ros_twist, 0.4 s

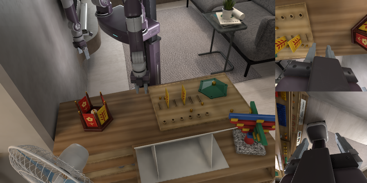R 329 -117 170, 0 -1 -100, 0 -100 1, 94. L 287 474 189, 0 0 -100, 69 -73 0, 36. Base. Camera 769 1152 996, -40 -60 -70, -77 63 -10

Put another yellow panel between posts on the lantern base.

right_twist: {linear: {x: 0.000, y: 0.000, z: 0.000}, angular: {x: 0.00, y: 0.00, z: 0.00}}
right_gripper: {position: 0.094}
left_twist: {linear: {x: -0.217, y: 0.090, z: -0.038}, angular: {x: 0.00, y: -0.01, z: 0.48}}
left_gripper: {position: 0.036}
cmd_vel: {linear: {x: 0.000, y: 0.000}, angular: {z: 0.000}}
